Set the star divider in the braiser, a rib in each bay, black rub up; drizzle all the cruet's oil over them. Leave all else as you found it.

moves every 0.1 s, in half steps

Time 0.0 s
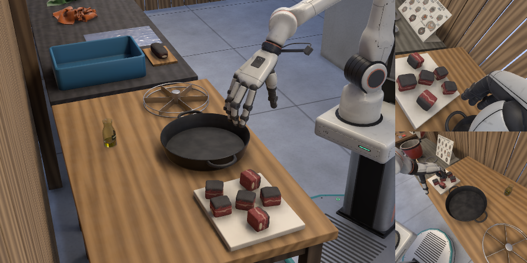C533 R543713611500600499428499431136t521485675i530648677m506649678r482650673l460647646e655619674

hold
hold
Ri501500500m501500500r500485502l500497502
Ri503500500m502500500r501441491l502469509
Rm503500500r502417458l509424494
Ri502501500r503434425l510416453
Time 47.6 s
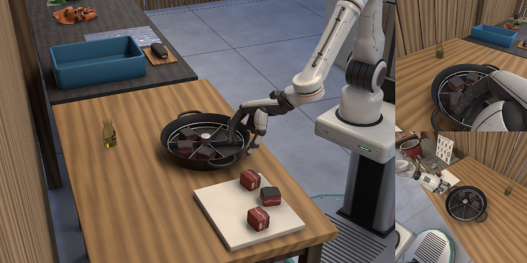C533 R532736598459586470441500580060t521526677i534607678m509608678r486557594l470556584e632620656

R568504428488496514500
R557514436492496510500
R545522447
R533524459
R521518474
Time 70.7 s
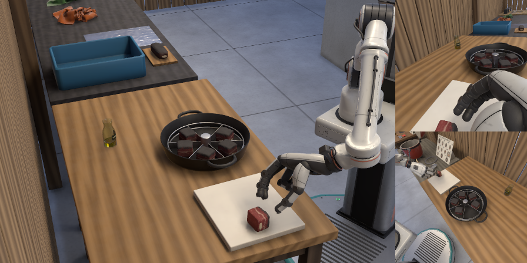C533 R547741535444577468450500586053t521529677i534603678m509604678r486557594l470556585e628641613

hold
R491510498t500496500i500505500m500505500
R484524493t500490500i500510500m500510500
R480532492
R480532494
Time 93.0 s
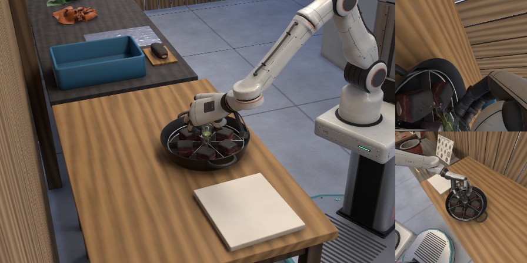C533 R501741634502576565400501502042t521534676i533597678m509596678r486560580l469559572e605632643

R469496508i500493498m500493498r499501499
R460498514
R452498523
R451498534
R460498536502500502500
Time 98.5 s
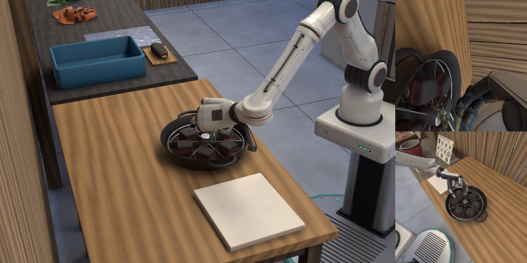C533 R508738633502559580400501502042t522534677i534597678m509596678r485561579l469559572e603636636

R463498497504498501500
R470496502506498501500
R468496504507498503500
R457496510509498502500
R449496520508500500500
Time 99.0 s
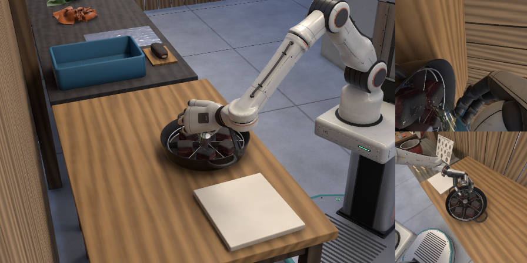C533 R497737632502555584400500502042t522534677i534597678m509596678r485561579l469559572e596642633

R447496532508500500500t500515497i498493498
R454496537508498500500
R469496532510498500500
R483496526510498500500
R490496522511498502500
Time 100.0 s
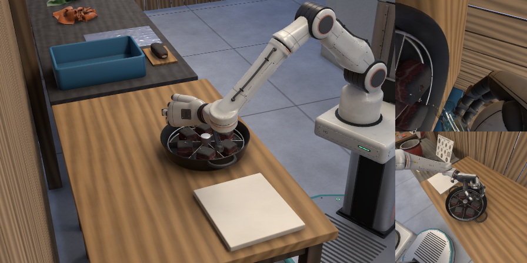C533 R483736651501539592400500501042t522534677i533597678m509596678r485561579l469559572e588646637

R516498544510500500500
R513496528510500500500
R509498513
hold
hold
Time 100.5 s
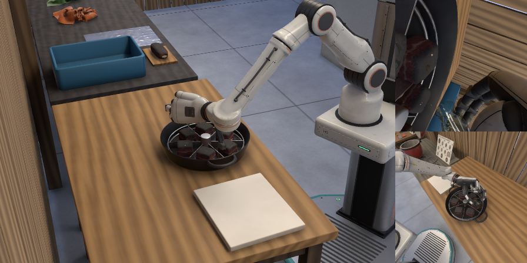C533 R485735659501533594400500501042t522534677i533597678m509596678r485561579l469559572e589645639

hold
hold
hold
Rt499515497i500493499
hold
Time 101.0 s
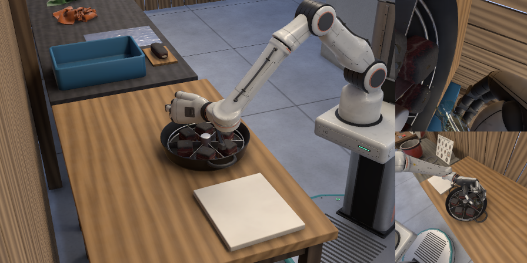C533 R485735659501533594400500501042t521534676i533597678m509596678r485561579l469559572e588645639

hold
hold
hold
hold
hold
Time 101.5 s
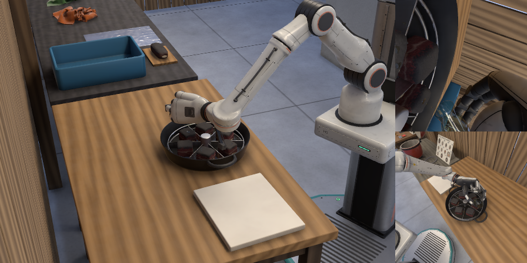C533 R485735659501533594400500501042t520534676i534597678m509597678r485561579l469559572e588645639

hold
hold
hold
hold
hold
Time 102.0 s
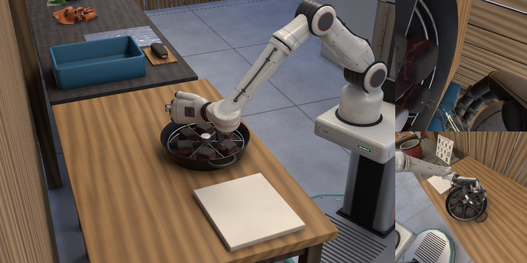C533 R485735659501533594400500501042t520534676i534597678m509597678r485561579l469559572e588645639

hold
hold
hold
hold
hold
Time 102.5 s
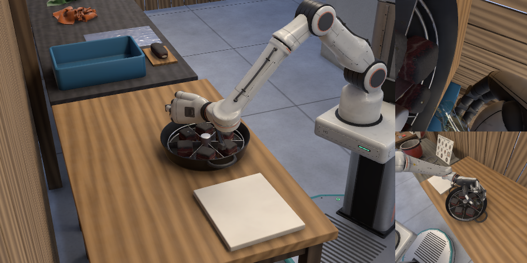C533 R485735659501533594400500501042t520534676i534597678m509597678r485561579l469559572e588645639

Rt501515497
hold
R503498504494500501500
R503498507486500501500
R503500514476500501500
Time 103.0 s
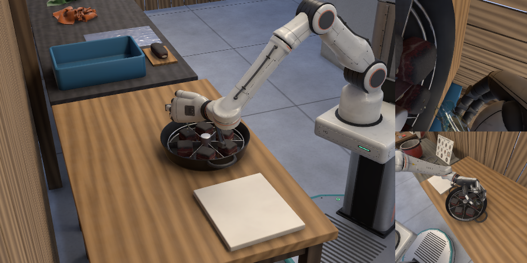C533 R486735659501537593400500501042t521534676i534597678m509597678r485561579l469559572e590644640

R503502516469500500500
R501502516465500500500
R501502518462502501500
R501500518462502501500
R503496518462500501500
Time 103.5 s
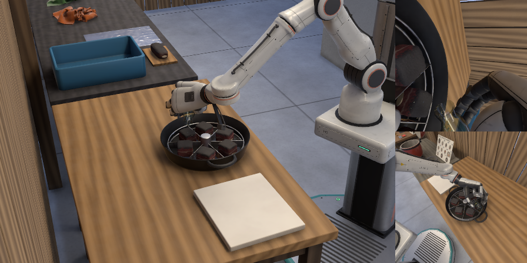C533 R486738663502564577400500502042t521534676i534597678m509597678r485561579l469559572e596635649

R503490516460500502500
R503486514460500502500
R503484514462500501500
R503482514462500501500
R503480514460500502500
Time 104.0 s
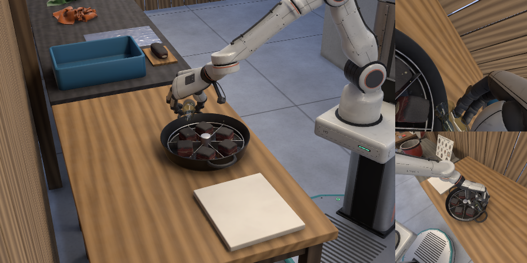C533 R486737665501587549400500502042t521534676i534597678m509597678r485561579l469559572e605628660

R502482512459500500500
R496486511462502501500t502515497
R483486509462504503500
R464492503462506503500
R445494498462508505500
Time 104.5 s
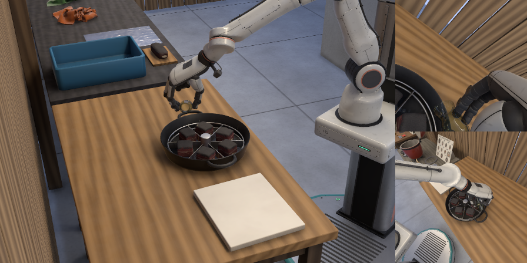C533 R482734665500599515400499504042t521534677i534597678m509597678r485561579l469559572e608626667

R431500493463510507500
R427500491463510509500
R425502490463510509500
R425502490463510509500
R425502490463510509500
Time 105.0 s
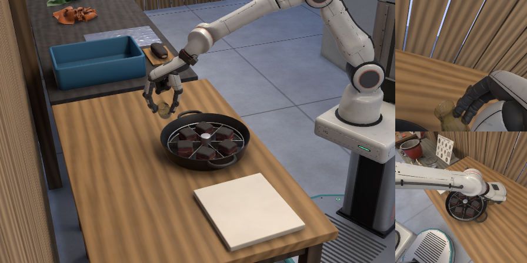C533 R461734661494598481401496513042t521534677i534597678m509597678r485561579l469559572e594634671

R427502490463510509500
R426504488463512509500
R426504486461512509500
R426504486461512509500
R426504486461510509500
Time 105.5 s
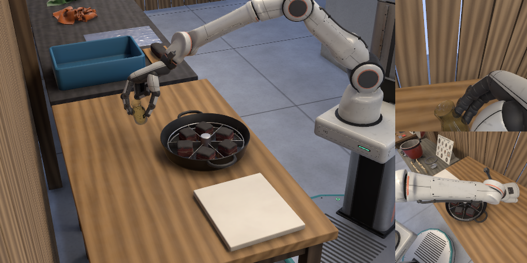C533 R439734657484585450403496525042t521534677i534597678m509597678r485561579l469559572e579648676

R428506485463510509500
R426508486463512509500
R425510482463512509500
R430520483463512509500
R453548487473508507500
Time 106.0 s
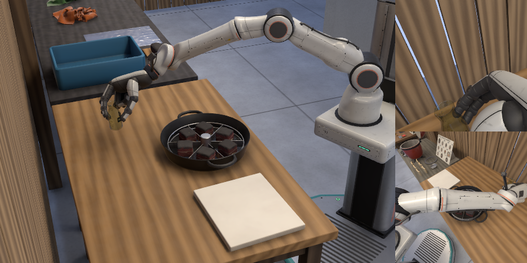C533 R418736652474564427406500534042t521534676i534597678m509597678r485561579l469559572e565668679

R474574491485506505500
R490572492493504503500
R501554494
R505538495
R505528495
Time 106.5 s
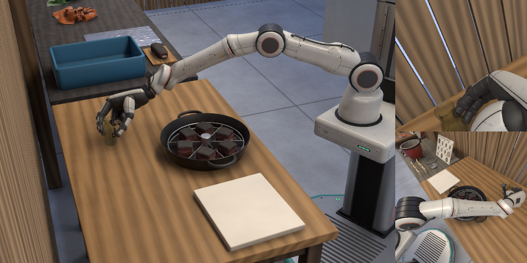C533 R414752651471558424407500536042t521534676i534597678m509597678r485561579l469559572e560680680

R503514495
hold
hold
hold
hold
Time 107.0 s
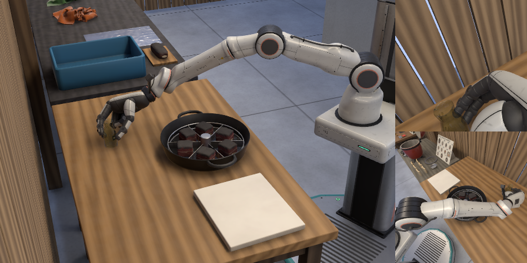C533 R414754651470558424407500536042t522534677i534597678m509596678r485561579l469559572e560681679

Rt500508499i499496499m500496499
Rt500501500i500499500m500499500l500500501
R504498499t500499500i500501500m500501500l500500501
Rt500499500i500502500m500502500l501500500
Rt500498500i500502500m500502500l501500500
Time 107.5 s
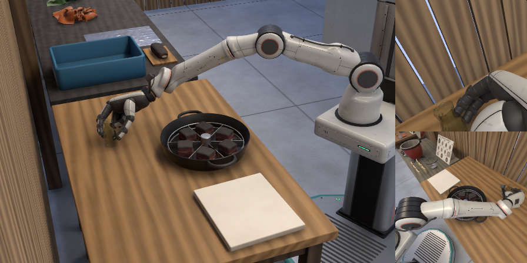C533 R414754651470558424407500536046t522532677i534598678m509598678r485561579l468559572e560681679

R502498502t500498500i500503500m500503500
R509492513t500493500i500508500m500509500r500499502l500499502
R513484528t500488500i500513500m500513500r500499505l501497507
R520474543t500491500m500511500r500498505l501498505
R524470552r500498509l501498507
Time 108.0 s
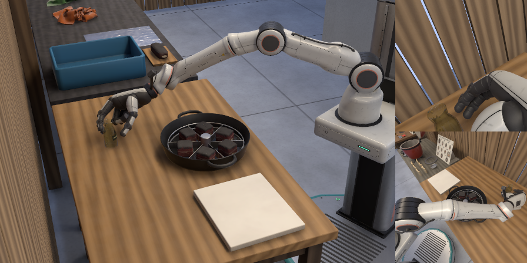C533 R416752657470558424407500537070t522521677i534611678m509612679r485560584l469557578e561678682

R525454554m500502499l501499506
R524438552r500501504l501499505
R520432541r500500503
R514440530l501500501
R510452519
